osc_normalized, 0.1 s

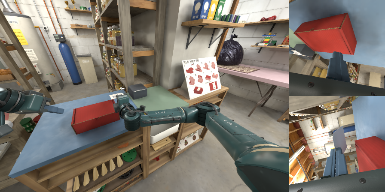R 589 -50 125, 99 13 -5, -5 0 -100, 0. L 522 194 149, 49 -42 -76, 45 87 -19, 0. Base. Camera 114 -30 405, 81 -29 -51, -34 -94 0

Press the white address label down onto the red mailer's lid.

[-0.057, 0.134, -0.006, 0.004, 0.016, 0.001, 1.00, 0.096, -0.084, 0.002, 0.050, -0.042, -0.018, 0.99, 0.000, 0.000, 0.000]
